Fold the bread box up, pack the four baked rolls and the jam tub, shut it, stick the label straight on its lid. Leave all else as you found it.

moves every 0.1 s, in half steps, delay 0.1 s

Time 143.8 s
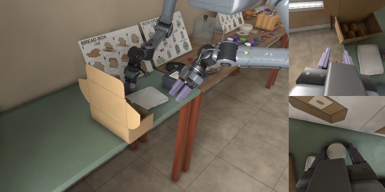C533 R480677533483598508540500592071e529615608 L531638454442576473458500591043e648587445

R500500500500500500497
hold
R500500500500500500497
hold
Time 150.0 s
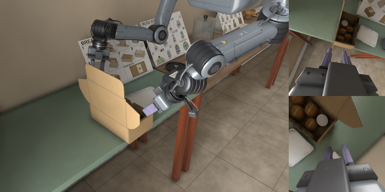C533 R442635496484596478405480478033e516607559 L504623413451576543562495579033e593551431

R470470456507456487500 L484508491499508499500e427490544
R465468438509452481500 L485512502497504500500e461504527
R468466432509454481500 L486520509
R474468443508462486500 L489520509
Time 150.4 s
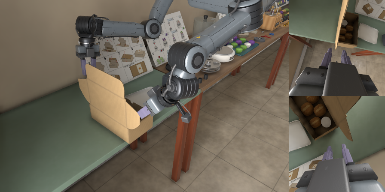C533 R435629486502598481416491447033e503593545 L500625411454576545567496574033e577548439

R479476456507466487500 L493518510
R482482467505474488500 L495514509
R489490482503488494500 L496506504
hold
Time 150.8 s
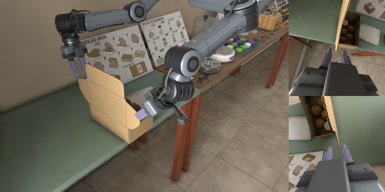C533 R430623475517598489432503426033e485572540 L498628413454576545567496574033e576550441

hold
hold
R504522498 L490516510499498501500
R510546498499500501500 L484532523
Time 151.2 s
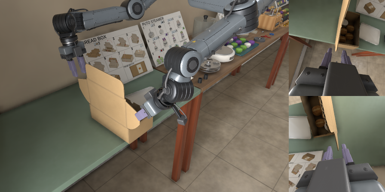C533 R430623475517598489433503426033e484570540 L498628414454576545567496574033e576550441

R511552500 L484538526500498500500
R506538497499502501500 L482530519
R501520496 L486514509
L496504502
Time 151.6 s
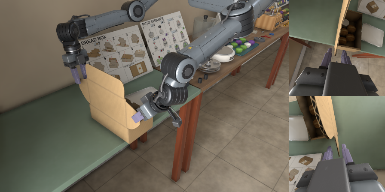C533 R432633474517598488433502426033e485573541 L495635418453576544566497575033e574554444

hold
R500500500500500500467 L501500499500500500467
L500500500
hold
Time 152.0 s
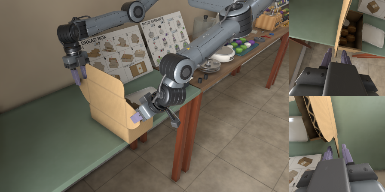C533 R432634474516598488433502426033e485574542 L494636419453576544566497575033e574554444

hold
hold
hold
hold
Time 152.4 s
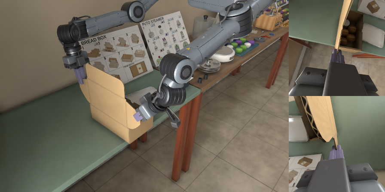C533 R432634474516598488433502426003e485574542 L494636418453577544566497575003e574554444

hold
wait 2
R501500501500506500500 L500508508500492500500e523510484
R503500503500514500500 L503506511500486500500
R509500503499516501500 L506506514500486500500
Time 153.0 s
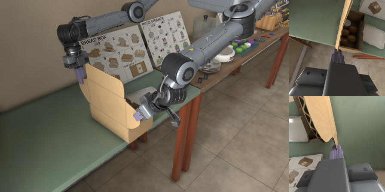C533 R432633474516598488430502429002e485574542 L494636419451577541563498578002e576555443

R510502504497516500500 L505502513501486501500
R509502503499516499500 L505502513501484501500
R509502503499516499500 L503502511501484501500e555540488
R510500501499516499500 L503502511501484501500e544540497
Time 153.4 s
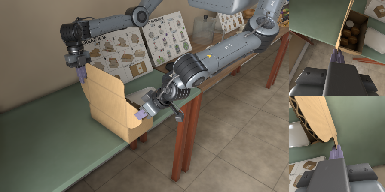C533 R433633475513598485422501438002e489580542 L495636420447577535553499585002e591562435

R509502503499516499500 L503502511501484501500e541536500
R513500504500526500500 L503502517500474503500e560556506
R519502506497546500500 L507502525500454503500e583578517
R527502509497560500500 L510502531500440503500
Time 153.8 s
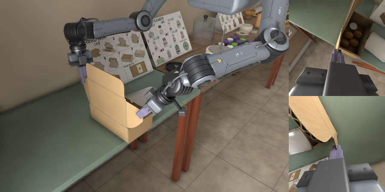C533 R435633477509598483411500453002e494585543 L496636423441577523536500593002e602571435

R530502506497564500500 L506502535500436503500
R528502502497566500500 L500502535500436503500
R528502499497566500500 L496502537499434504500
R528502499497566500500 L491502536500434506500
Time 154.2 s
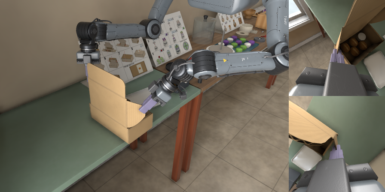C533 R440634478498598478400498501002e506596547 L498636430436576491487501599002e617586441

R528502496497566500500 L489502536500436506500
R525502493496566499500 L484502535500436506500
R525502491496568499500 L481502532500434506500
R525504491493564502500 L481504532497438509500e441490508
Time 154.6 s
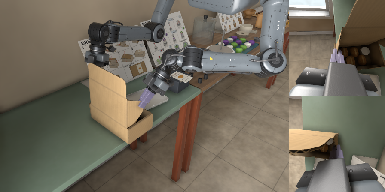C533 R446634477486597479414499550002e511602554 L496637437447574459440501580002e615595450

R527506495486556506500 L486510533493444513500e436468487
R524512503479540511500 L493514531488460519500
R522516512475518518500 L504518528480482522500
R520520516475504521500 L512522522477498522500
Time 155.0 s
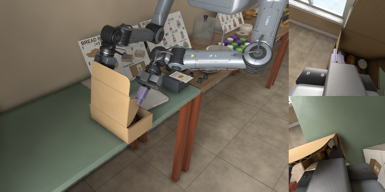C533 R451636477472593475438502578002e512607563 L493639443458564436415497553002e602589448

R519522518477498522500 L516526518475504521500
R516524518477494525500 L515528516472506521500
R515524519477490525500 L515530514472508518500
R512520517482490522500 L513524509478506515500
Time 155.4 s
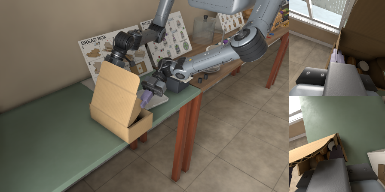C533 R454640481456579457436506577002e516613583 L497644446447542427417493556002e589573443

R509510508 L507512504488504508500
hold
R503500497501500499500
hold
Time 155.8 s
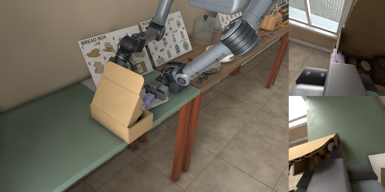C533 R456642483452573451433506574002e516614593 L498646447443534425419494558002e580569446

hold
R500502500501500499526
hold
hold
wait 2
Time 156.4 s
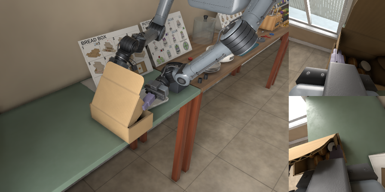C533 R456642483452573451433506574004e516614592 L498646447443534425419494558002e580569446

hold
hold
hold
R509484508500498500500
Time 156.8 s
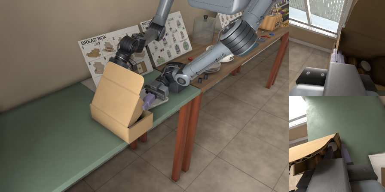C533 R456643483452573452433506574028e516614592 L498646447443533425419494559002e580569446

R534450528
R552422540503496503500
R559410533507490504500
R556412516510482504532
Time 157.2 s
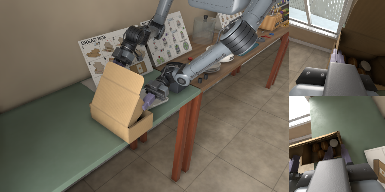C533 R464630489453574451431504572028e516613598 L498646447443533425419494559002e580569446

R545424501514474508500
R532442489520466511500
R512462478525458515500
R502474469527452515500
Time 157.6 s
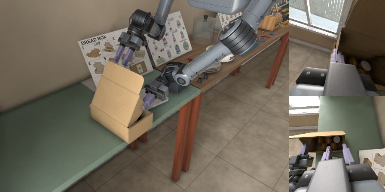C533 R472615488459577451417491555045e516614595 L498646447443533425419494559002e580569446

R495480468529450516500
R495482468529450516500
R495482470529450516500
R495482470529450516500
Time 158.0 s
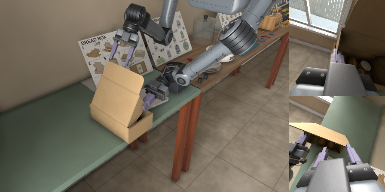C533 R472611481468583454405472516060e525614576 L498646447443533425419494559002e580569446

R493482469529450516500
R493482469529448516500
R493482469530448517500
R492482471528450517500
